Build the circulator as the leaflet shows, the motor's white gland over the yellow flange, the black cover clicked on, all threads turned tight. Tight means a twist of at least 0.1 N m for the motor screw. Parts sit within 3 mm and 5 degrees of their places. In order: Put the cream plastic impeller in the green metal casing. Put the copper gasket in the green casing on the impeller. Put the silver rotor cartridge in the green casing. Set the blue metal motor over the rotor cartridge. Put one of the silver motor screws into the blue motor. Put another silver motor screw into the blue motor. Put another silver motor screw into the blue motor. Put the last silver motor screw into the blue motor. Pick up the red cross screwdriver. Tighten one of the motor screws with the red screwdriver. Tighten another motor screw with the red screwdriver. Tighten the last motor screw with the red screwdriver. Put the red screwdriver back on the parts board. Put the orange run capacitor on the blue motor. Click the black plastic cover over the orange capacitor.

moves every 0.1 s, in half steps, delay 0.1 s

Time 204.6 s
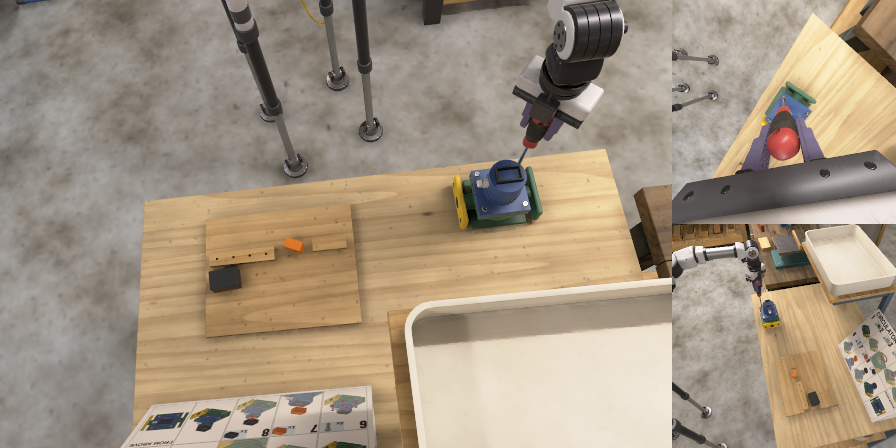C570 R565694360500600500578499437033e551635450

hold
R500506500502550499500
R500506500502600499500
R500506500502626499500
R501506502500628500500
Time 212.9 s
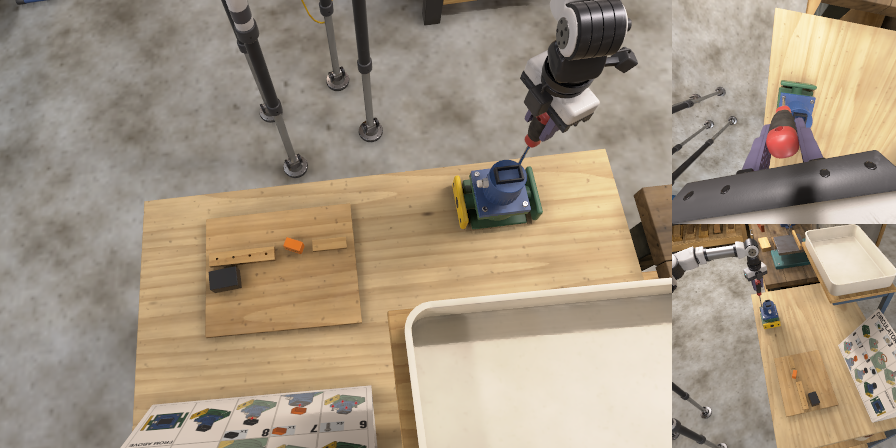C570 R565692360500600500543500410032e551637449

R511492486500490500500
R515496473500484500500
R518496461500476500500
R514496450499470498500
R508496443499466498500
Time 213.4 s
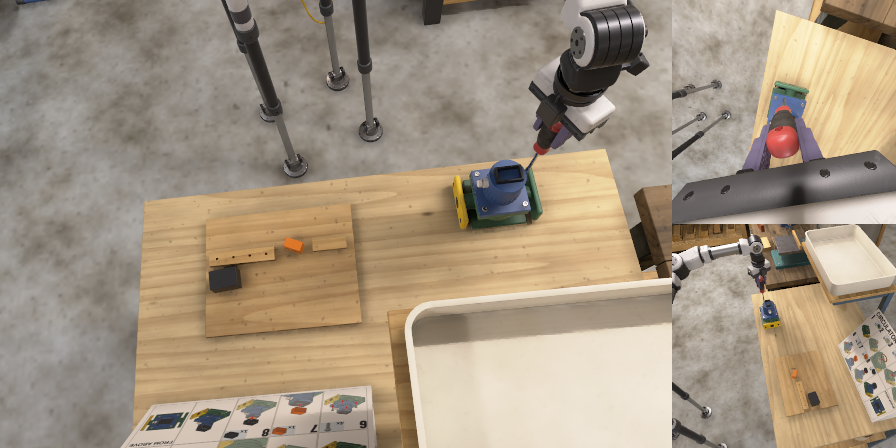C570 R569691352500600500558500418032e549637440

R498498444499468498500
R492500452500472500500
R490500466500480500500
R491498478500486500500
R495498489
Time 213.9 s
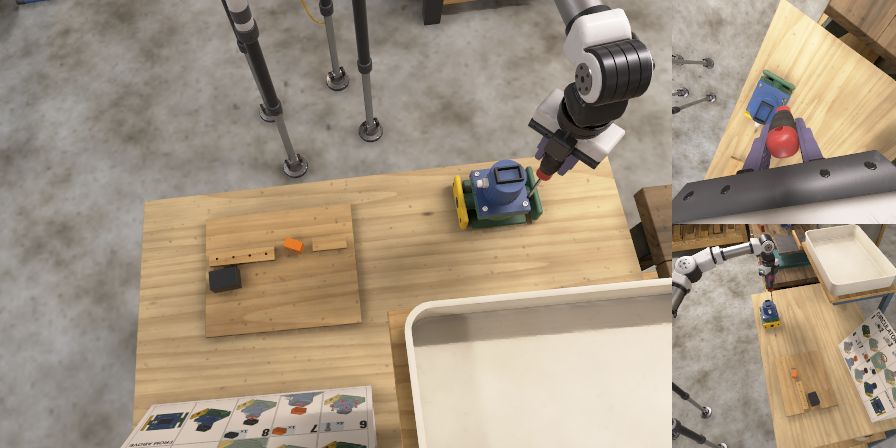C570 R567691341500600501574501433032e545639429

hold
hold
R500500500498500501490
hold
hold
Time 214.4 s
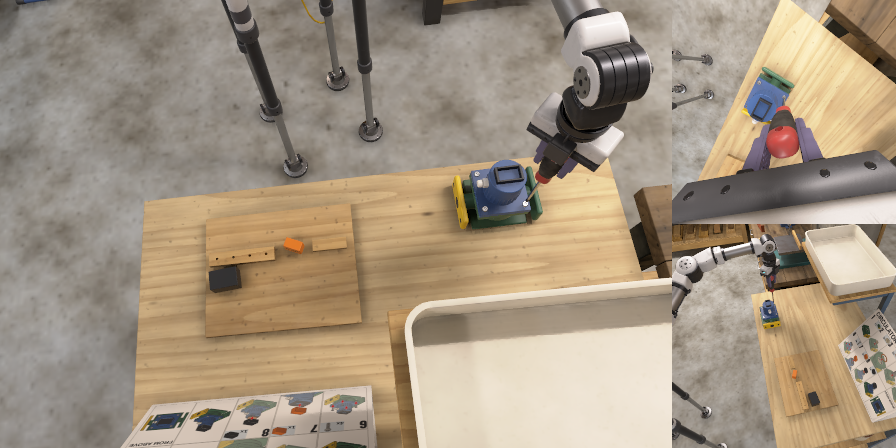C570 R567691341500600500575500433032e545639429

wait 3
R500502500
R499506498501500498500
R499510496
R499512496
R500510500
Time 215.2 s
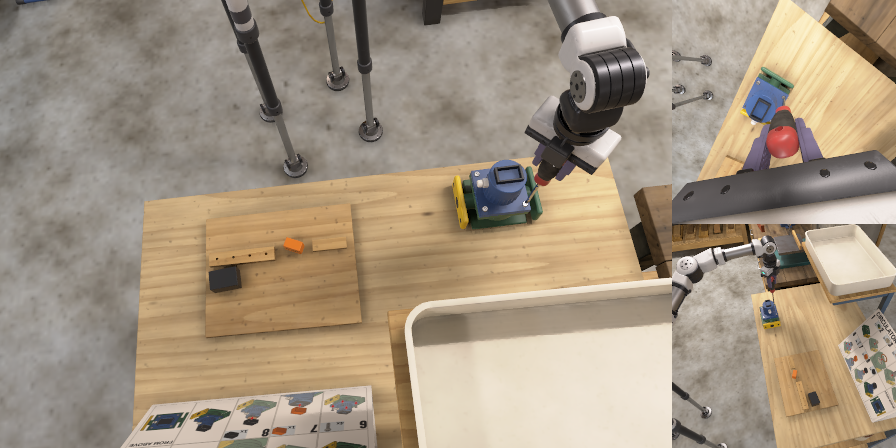C570 R567693340501600500574500433032e545639428

R501508502
hold
hold
hold
R500504500500550500500
R500504500500598500500
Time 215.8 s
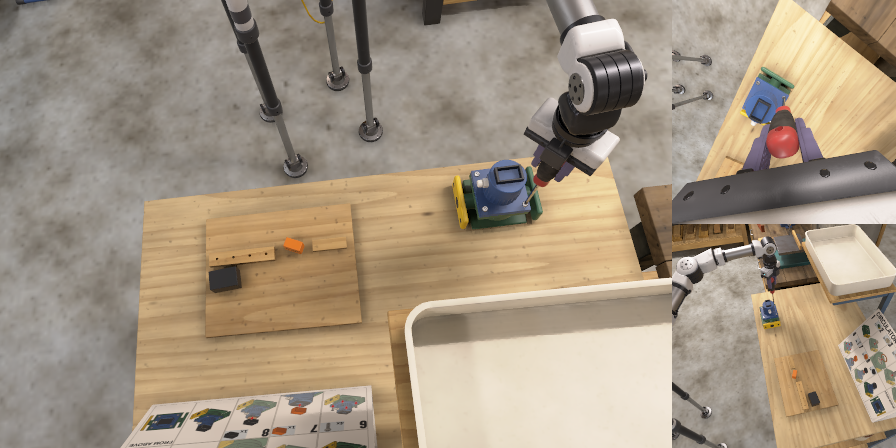C570 R567693340501600500573500432032e545640428

R498504501500626500500
R498506501500628500500
R498506499500628500500
R498504499500628500500
R498504501500628500500
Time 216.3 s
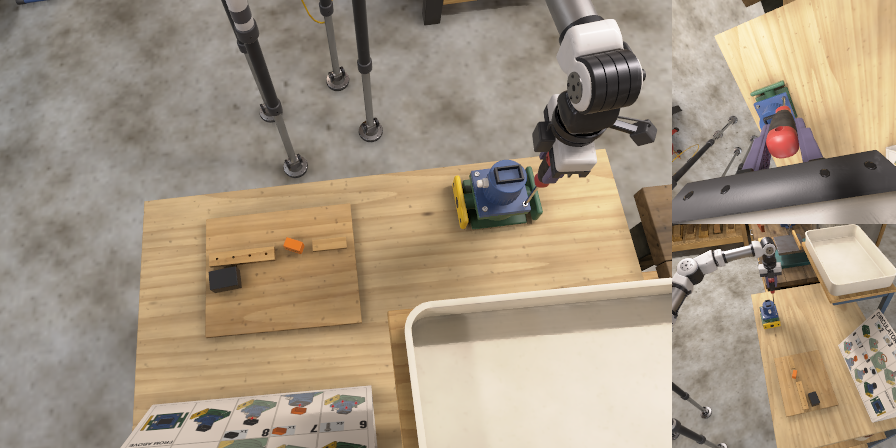C570 R567693341501600500475501403031e546643429

R500504500498630501500
R500504500499630502500
R499504498501628502500
R498504499501628502500
R498504499501628502500
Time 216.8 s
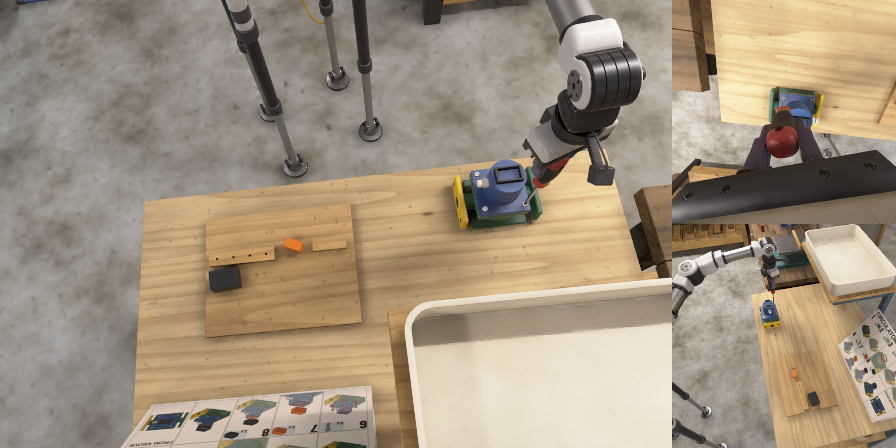C570 R567693341501600500402501481031e547645429

R498504501499628502500
R500504500501628502500
R499504498501630504500
R499504498501630504500
R498504499501628502500
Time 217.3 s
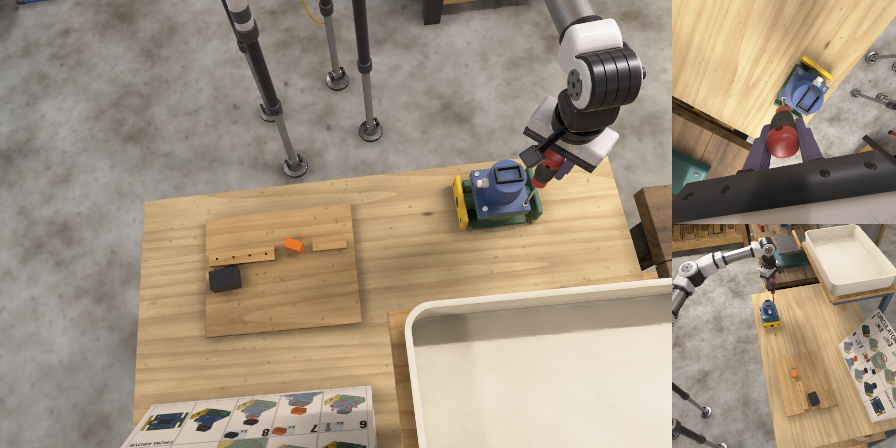C570 R567693341501600500440500580031e548647429

R498504499501628502500
R499504498502628501500
R499504498502628501500
R498504499502628501500
R498504499501618502500
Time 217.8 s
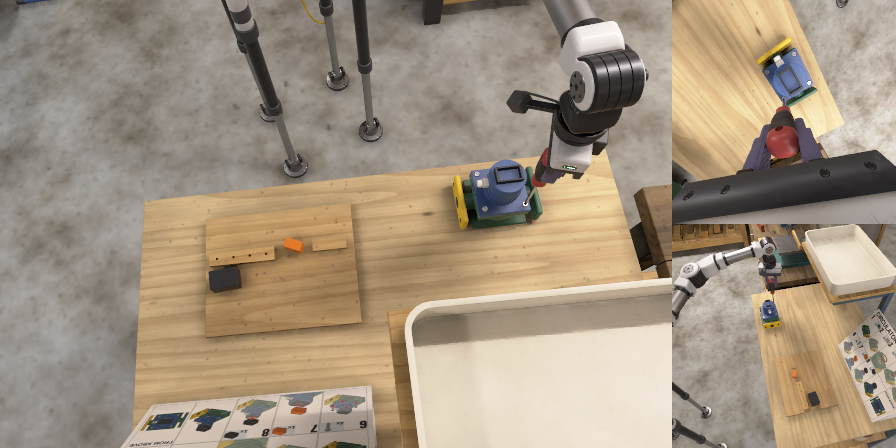C570 R567693341501600500545500589031e548649428

R498498499
R498492501501502502500
R498492501501440502500
R498494501499400502500
R501498502498380501500
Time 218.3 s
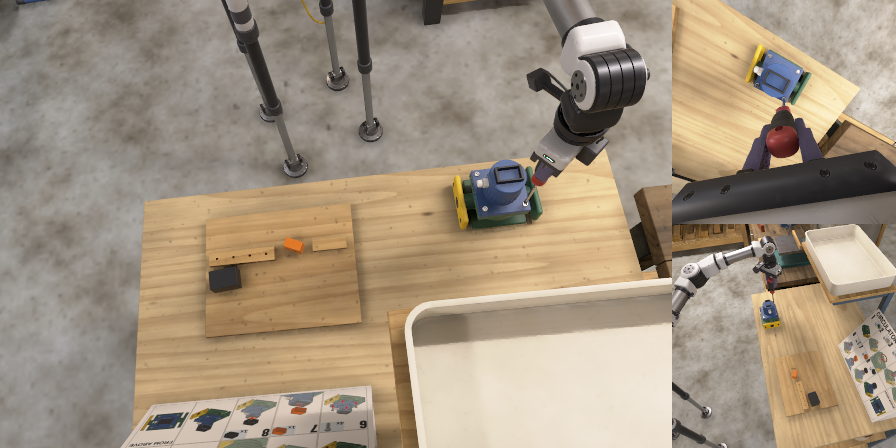C570 R567692341500600500557500582031e547648428

R501498502500376500500
R498498501501376502500
R498500501499376502500
R498500501498376501500
R498500501498376501500
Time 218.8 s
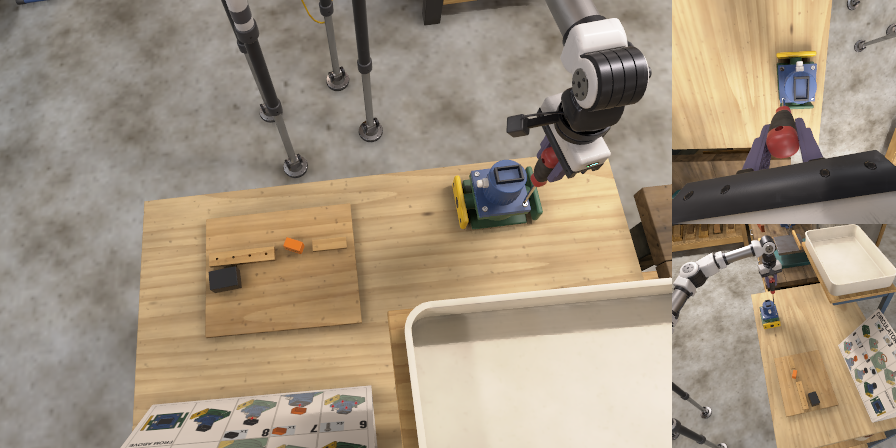C570 R567692341499600500453500589031e547647429

R498498501500376500500
R500500500500376500500
R499500498500376500500
R498500499498378501500
R500498500498376501500
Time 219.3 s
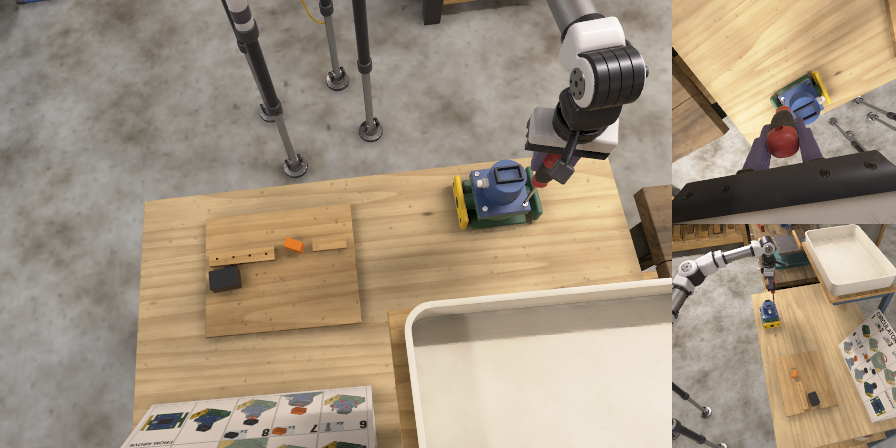C570 R566692341500600500400500500031e547644429

R500498500498376501500
R499498498498376501500
R499500498500376500500
R501500498500376500500
R502500499501376502500
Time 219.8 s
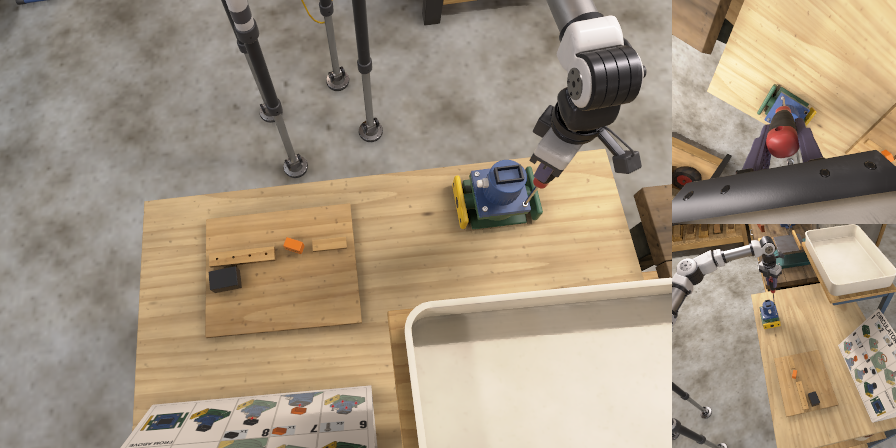C570 R566692341501600500454500411031e546642429

R500500500498376501500
R500498500498376501500
R502498499500376500500
R502500499501384502500
R500506500500424500500
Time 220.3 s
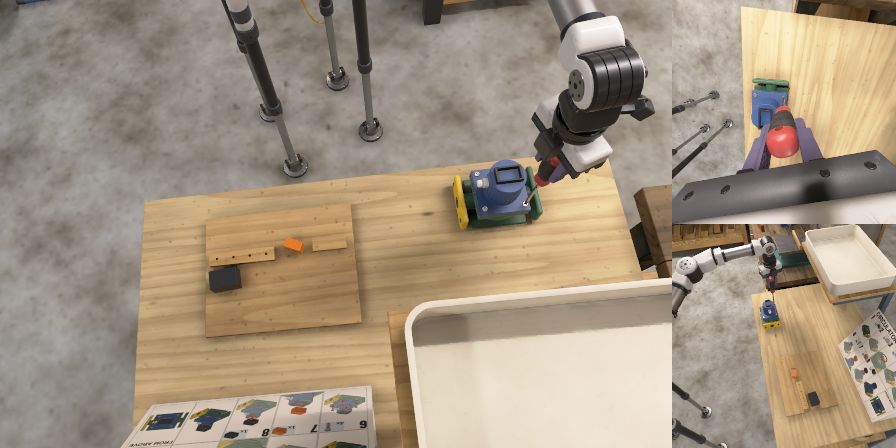C570 R567692340500600501557500418031e545639428

R500510500
R500510500500494500500
hold
hold
R500504500501550502500
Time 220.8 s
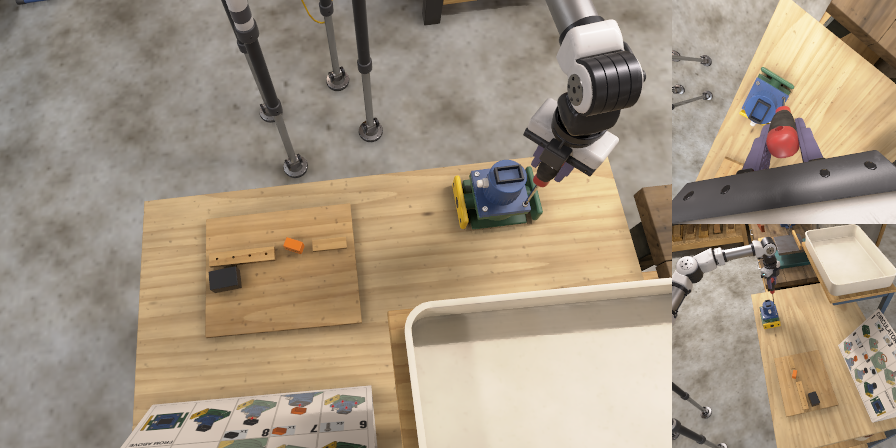C570 R567694340501600501575500434031e545639428

R498504501501600502500
R498504501501626502500
R498504501500630500500
R498504501500630500500
R498504501501630502500
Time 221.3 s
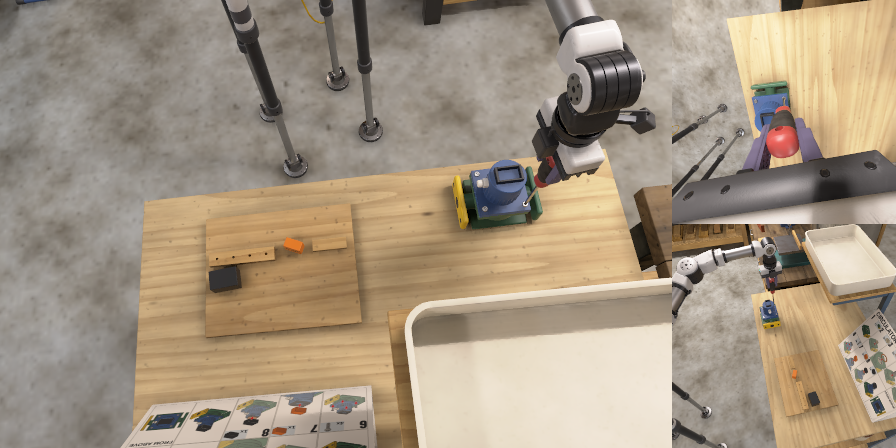C570 R567694341501600500497500400031e546641429

R498506501501630502500
R498506501501630502500
R498506501501630502500
R500506500501628502500
R500506500501628502500
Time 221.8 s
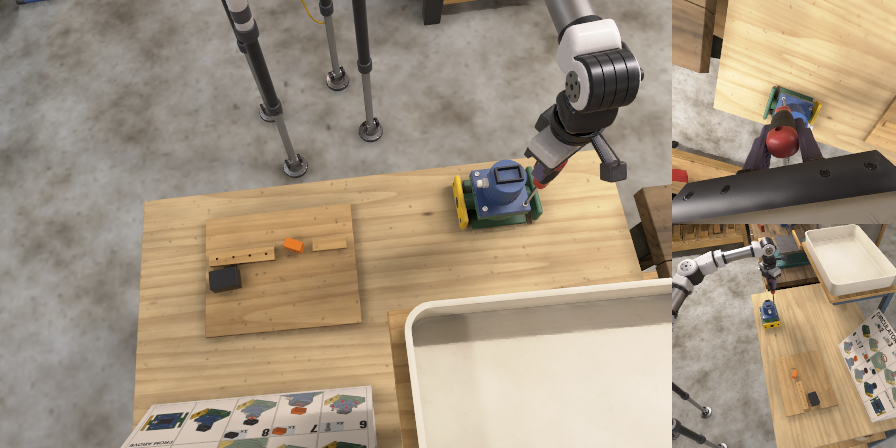C570 R567694341501600500409501460031e547644429

R500506500501630502500
R500506500501630502500
R500506500501630502500
R500506500501630504500
R500506500501630504500
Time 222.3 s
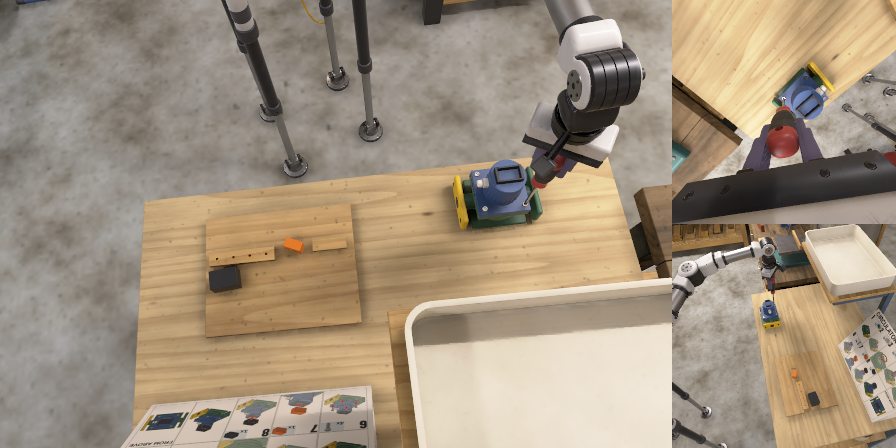C570 R567694341501600500424501564031e548647429

R499506498502628501500
R498506499502628501500
R498506499502630501500
R500506500501630502500
R500506500502630501500
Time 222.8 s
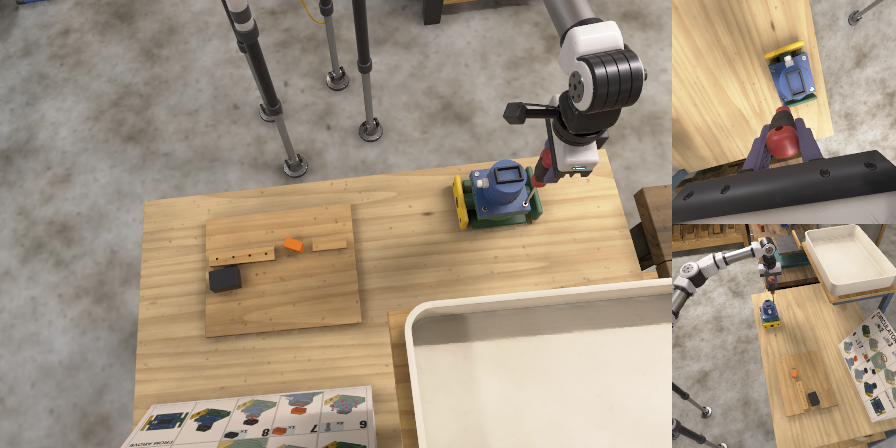C570 R567694341501600500524500597031e548648429

R499504498502620501500
R498500499502566501500
R498494501501502502500
R498492501501440502500
R499494502499400502500
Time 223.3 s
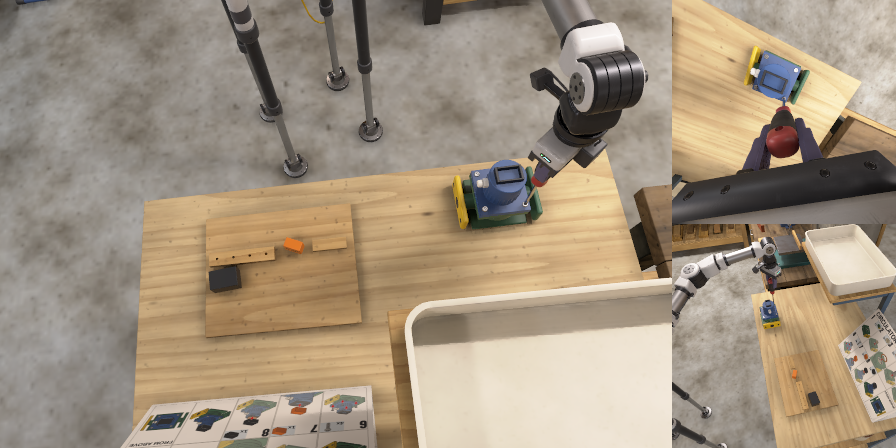C570 R567693341500600500570500571031e547648428

R498498501499382502500
R501500502498378501500
R501498502500376500500
R499498502500376500500
R498498501499376502500
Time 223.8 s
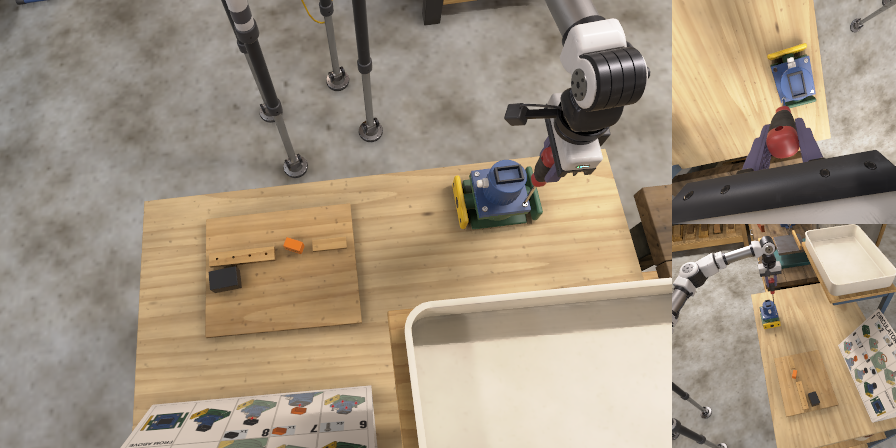C570 R567693341500600500474500597031e547647429

R498500501498376501500
R500500500500376500500
R498500499500376500500
R498498499498376501500
R499500498498376501500
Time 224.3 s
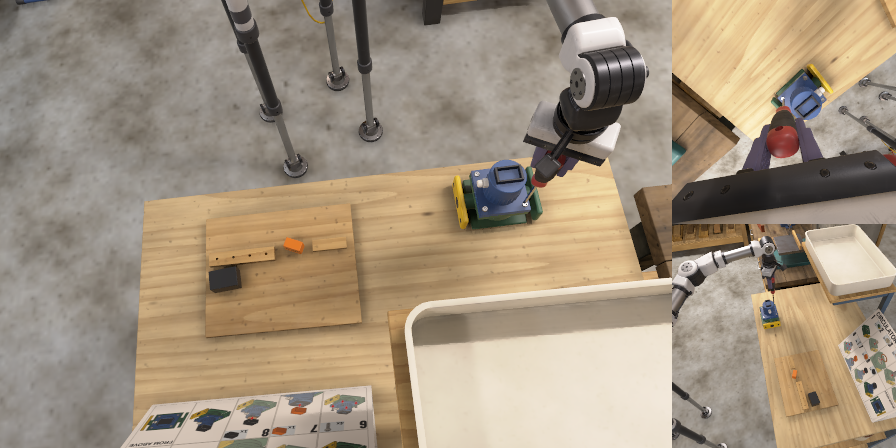C570 R566693341500600500402500522031e547645429

R500500500498376501500
R499500498498376501500e499498498
R499498498500376500500
R500500500501376502500
R500498500500376500500
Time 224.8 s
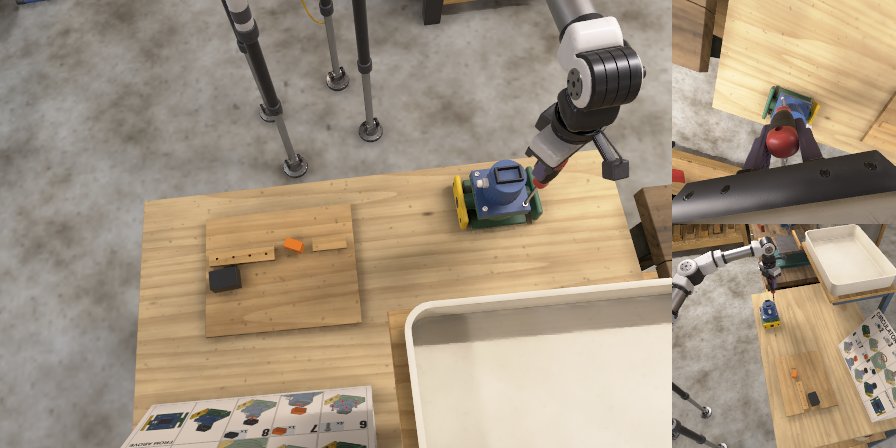C570 R566693341500600500436500423031e546643429

R501498498498376501500
R501498498498376501500
R502500499500376500500
R500500500500376500500
R500500500500384500500
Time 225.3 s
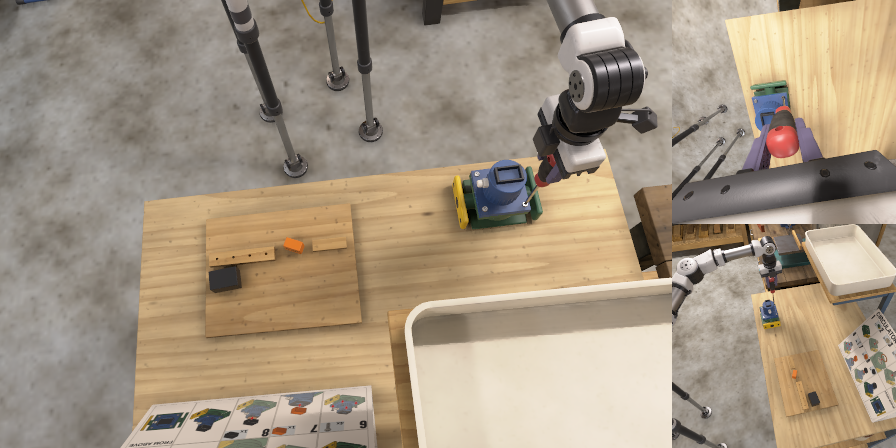C570 R567693341501600500538500408031e545640428

R500506500498424501500
R500512500500468500500
R500510500500494500500
hold
hold
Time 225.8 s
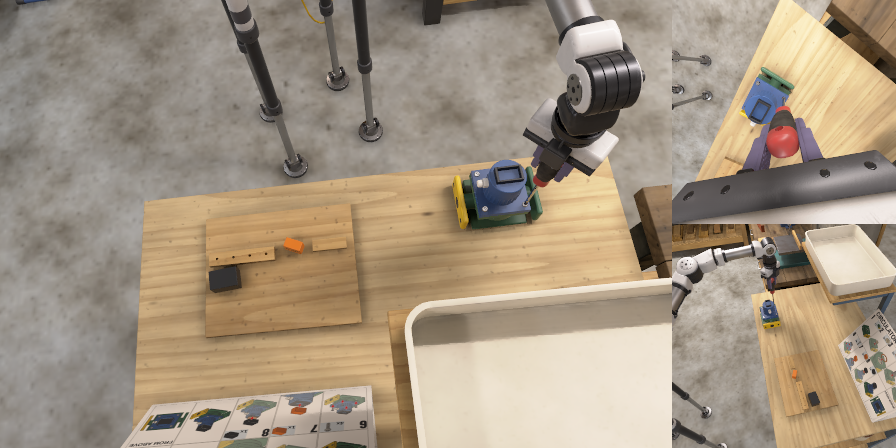C570 R567694341501600500575499434031e545640428

R500506500501550502500
R500506500501600502500
R498506501501628502500
R498506501500630500500
R498506501500630500500
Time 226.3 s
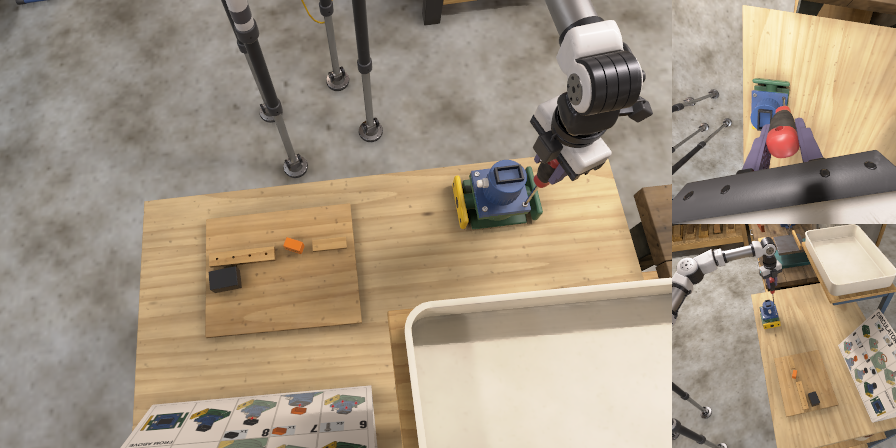C570 R567694341501600500519500402031e546642429

R498506501501628502500
R498506501501628502500
R498506501501630502500
R498506501501630502500
R500506500501630502500
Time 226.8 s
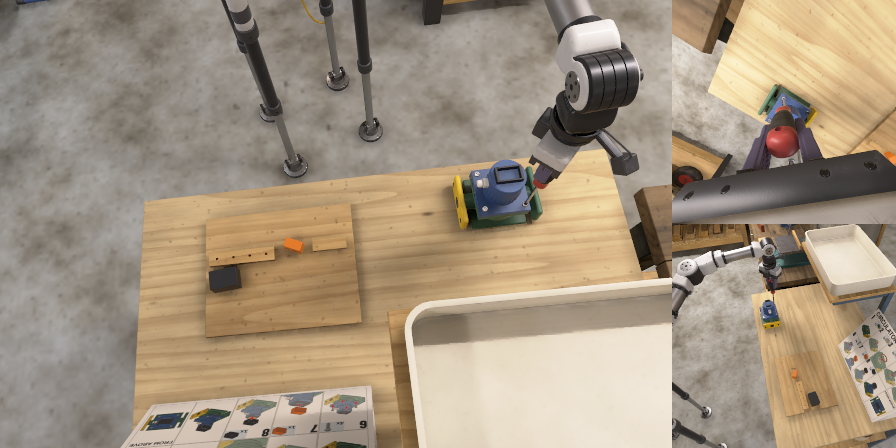C570 R567694341501600500420501440031e547644430

R500506500501630502500
R500506500501630502500
R500506500501630502500
R500508500501630502500
R500508500501630504500
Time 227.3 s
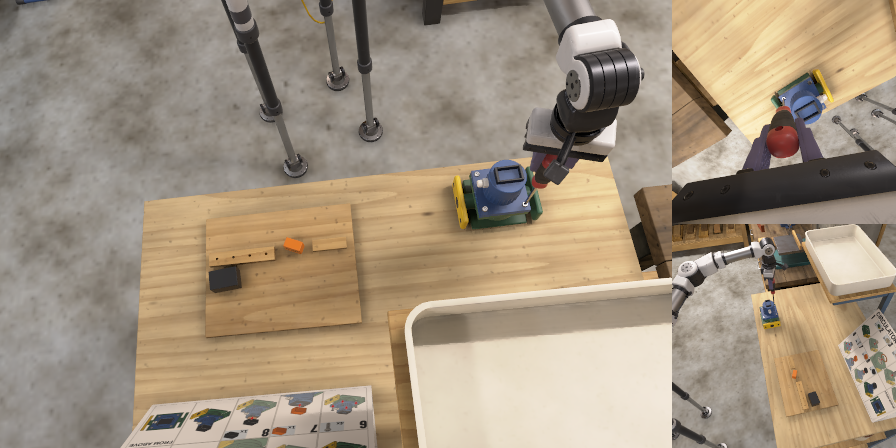C570 R567694341501600499411501546031e548647430

R500508500503628503500
R500508500502628501500
R500508500502630501500
R500508500503630503500
R499508498502630501500
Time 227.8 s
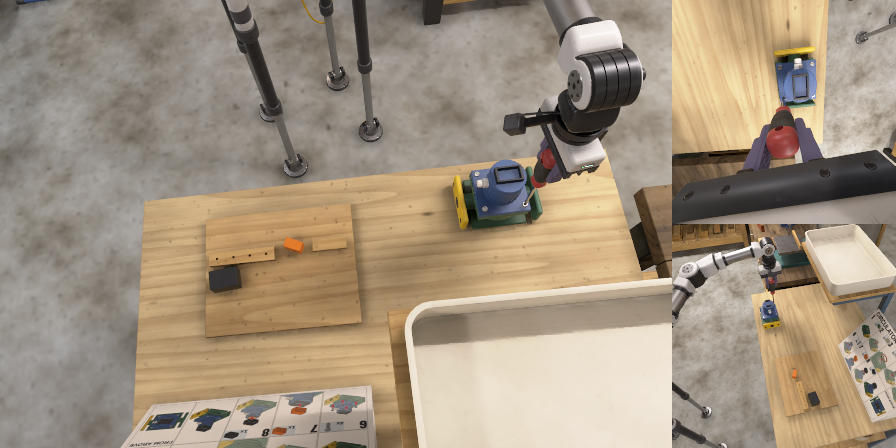C570 R567694341501600500502500600031e548649429

R498508499502630501500
R498506499502620501500
R500500500502566501500
R500494500501502502500
R499494502501440502500
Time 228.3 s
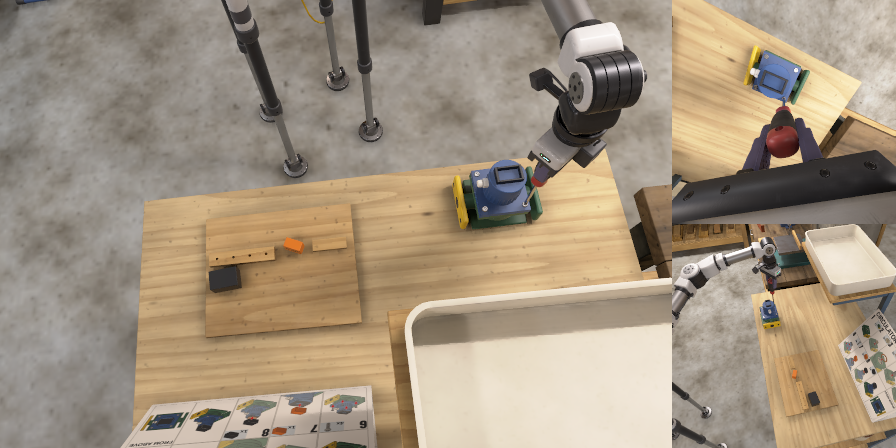C570 R567694341501600500576499565031e548649428

R499494502501400502500
R499498502499382502500
R498500501498378501500
R498500501500376500500
R500500500500376500500
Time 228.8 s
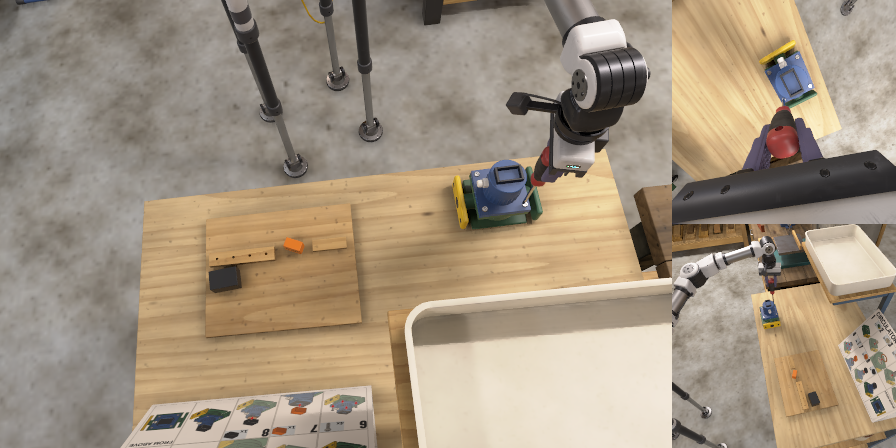C570 R567693341499600500496500600031e547648429

R500500500498376501500
R498500501498376501500
R498500501498376501500
R498500501500376500500
R500500500498376501500
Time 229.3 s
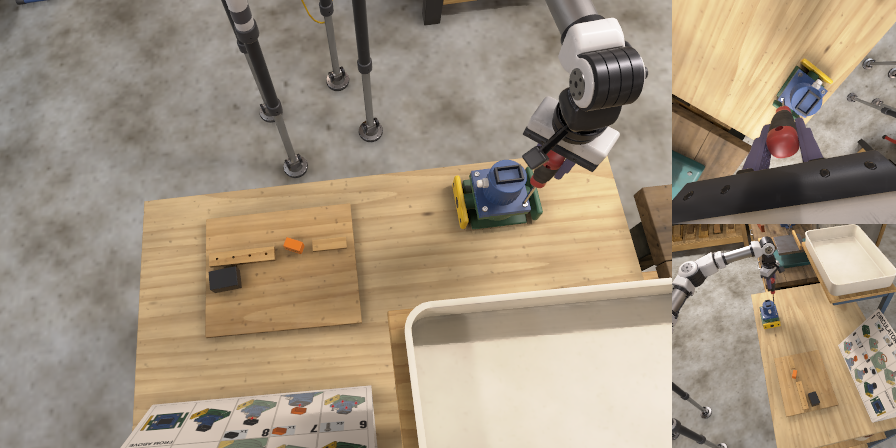C570 R567693341500600499409500542031e547646430

R499500498498376501500
R500498500498376501500
R499498498500376500500
R499500498500376500500
R499500498498376501500
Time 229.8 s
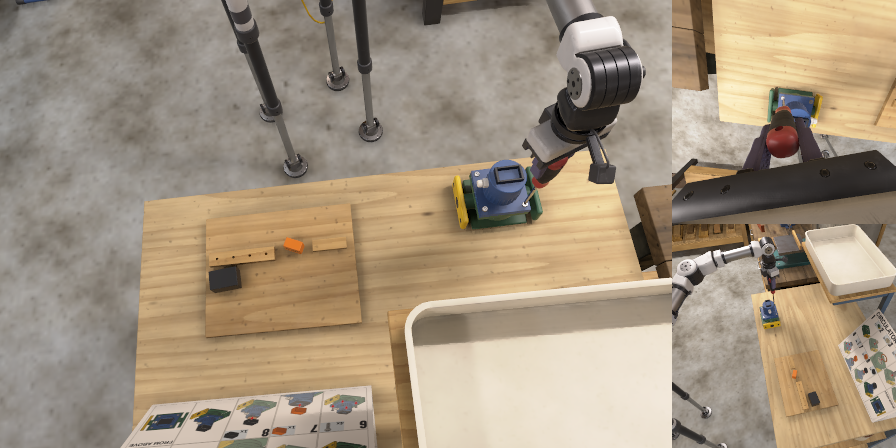C570 R566693341500600500421500439031e547643429

R502498499498376501500
R502498499499376502500
R501500498501376502500
R499500498500376500500
R500500500500376500500
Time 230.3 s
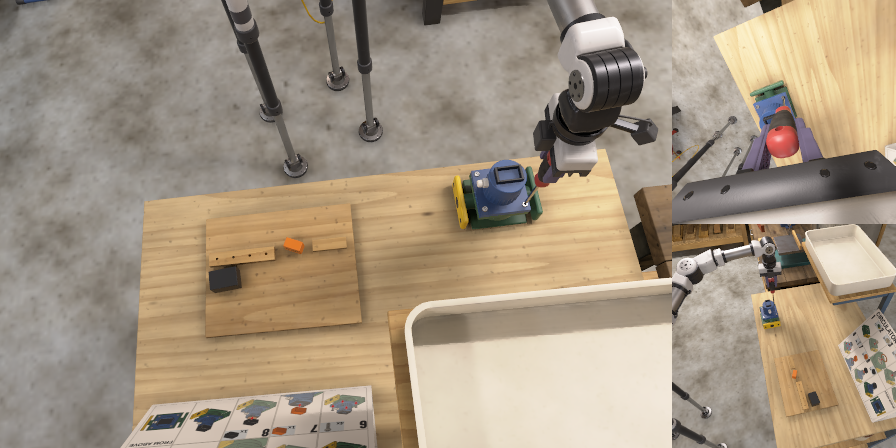C570 R567693341500600500517500402031e545640429

R500500500498384501500
R500506500500424500500
R500510500500468500500
R500510500
hold
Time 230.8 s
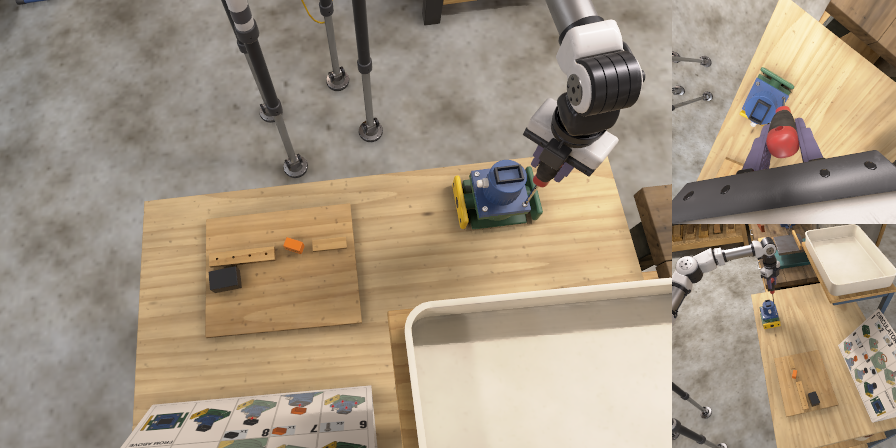C570 R567694341501600500575499434031e545639429

hold
R498506501501550502500
R498506501502600501500
R498506501502628501500
R498506501502630501500
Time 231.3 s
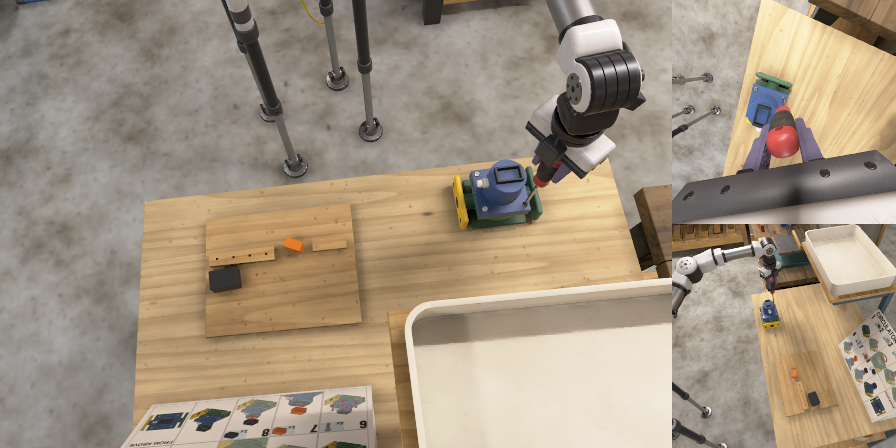C570 R567694341501600500541500409031e545640429

R498508501501630502500
R498508501501630502500
R498508501501630502500
R498508501501628502500
R498508501501628502500
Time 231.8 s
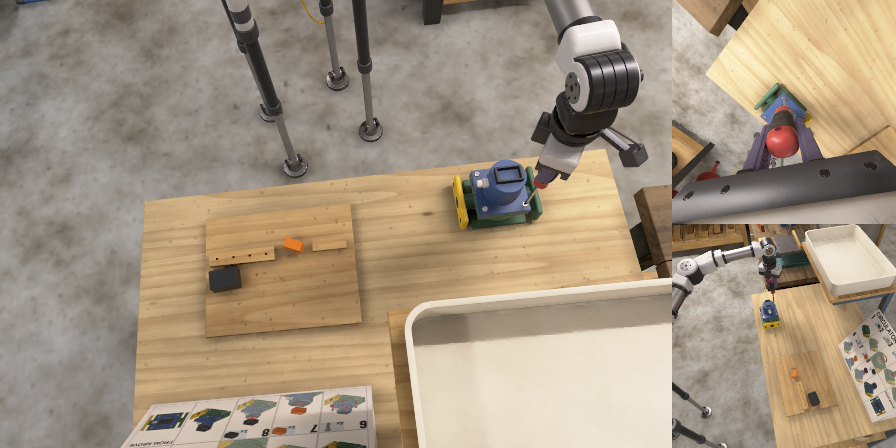C570 R567694341501600500435501424031e547643429

R499508502501630502500
R501508502501630502500
R500508500501630504500
R500508500503630503500
R500508500502630501500
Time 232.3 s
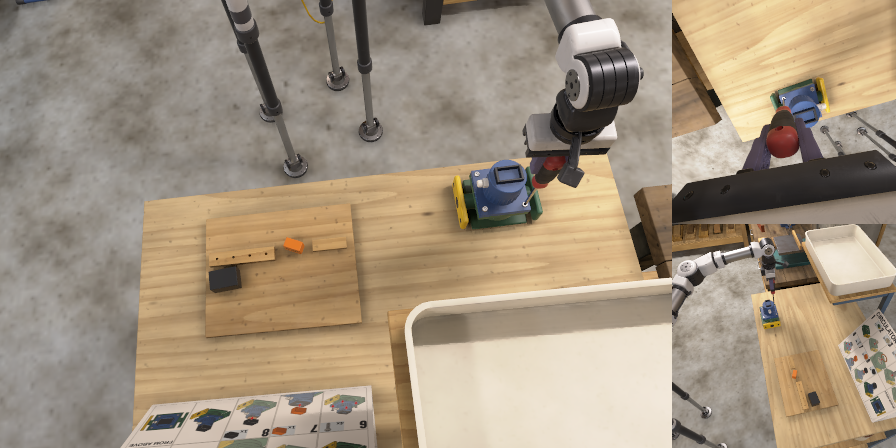C570 R567694341501600499403501525031e547646430

R500508500501630502500
R500508500501630504500
R500508500503630503500
R500508500502630501500
R500508500502628501500
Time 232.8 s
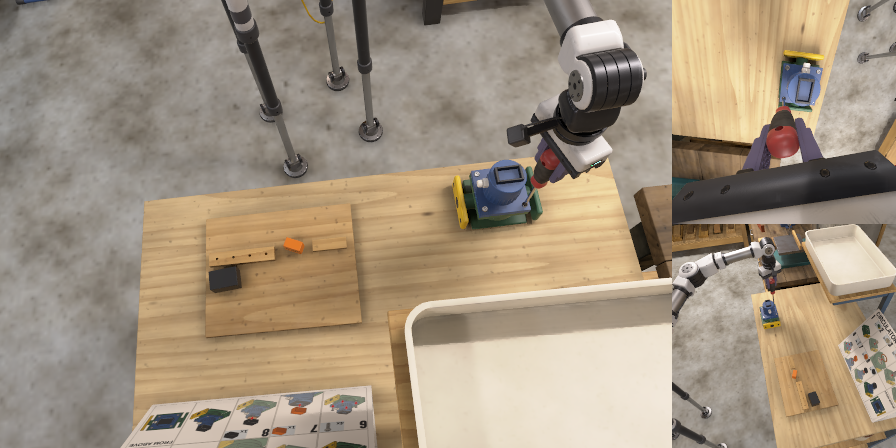C570 R567694341501600500480500598031e548648429

R500508500502628501500
R499508498502630501500
R498508499502620501500
R498502501
R498496501501502502500
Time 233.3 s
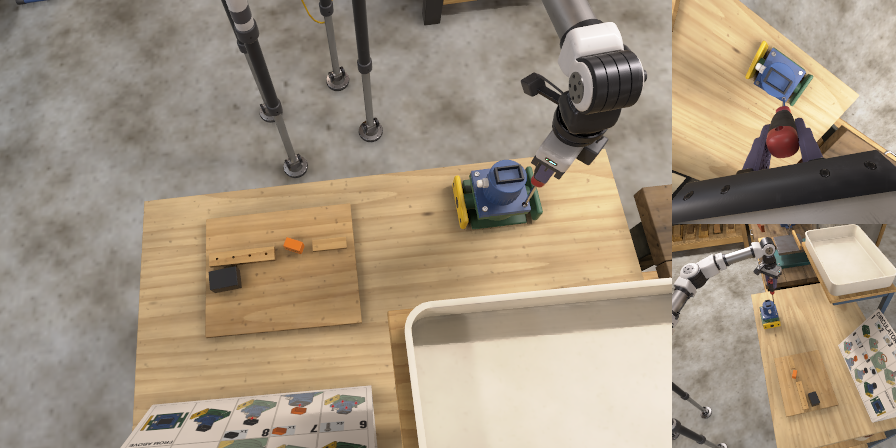C570 R567694341501600500575499566031e548649429

R499494502501440504500
R499494502501400504500
R499498502501382502500
R500500500498376501500
R500500500498376501500
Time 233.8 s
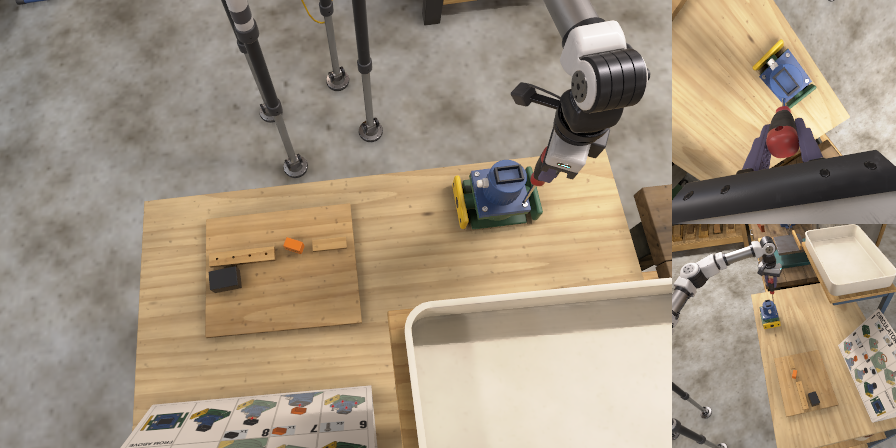C570 R567693341499600501517499598031e547648429

R500500500498376501500
R498500501500376500500
R498500501500376500500
R498500501498376501500
R498500501498376501500
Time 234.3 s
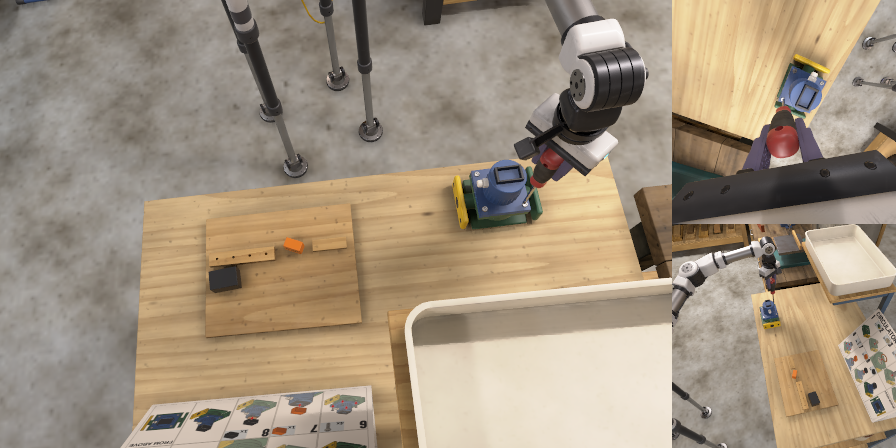C570 R567693341500600500421500561031e547646430

R500500500498376501500
R499500498500376500500
R499500498500376500500
R499500498498376501500
R500500500498376501500
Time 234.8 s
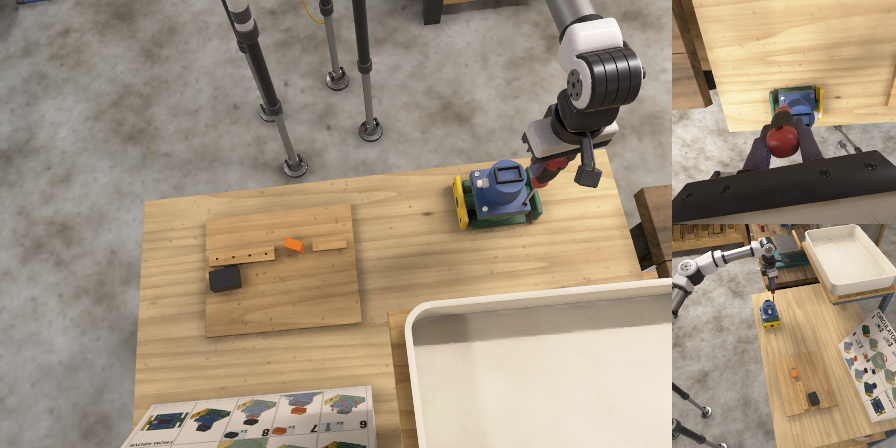C570 R566693341500600500409500457031e547643430

R502500499498376501500
R501500498501376502500
R501500498500376500500
R499500498500376500500
R500498500498376501500e499494498
